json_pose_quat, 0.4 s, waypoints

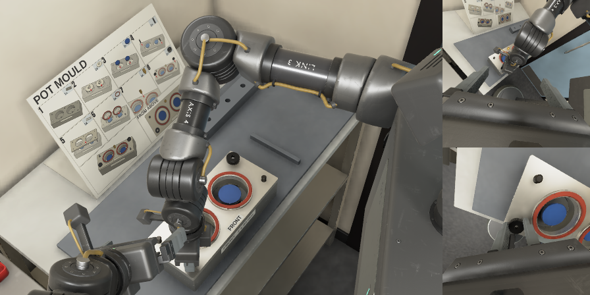R 449 -113 919, 1 0 -100, 24 -97 0, 29. L 459 36 1233, -4 -75 -66, -92 -24 32, 110. Base. Camera 223 426 2001, 17 -61 -78, -97 -26 -1
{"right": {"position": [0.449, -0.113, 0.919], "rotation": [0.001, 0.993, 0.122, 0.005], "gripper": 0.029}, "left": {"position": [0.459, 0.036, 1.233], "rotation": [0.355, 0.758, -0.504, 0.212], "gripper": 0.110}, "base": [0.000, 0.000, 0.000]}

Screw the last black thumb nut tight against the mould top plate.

{"right": {"position": [0.447, -0.113, 0.919], "rotation": [-0.002, 0.946, -0.325, 0.002], "gripper": 0.016}, "left": {"position": [0.459, 0.035, 1.233]}}
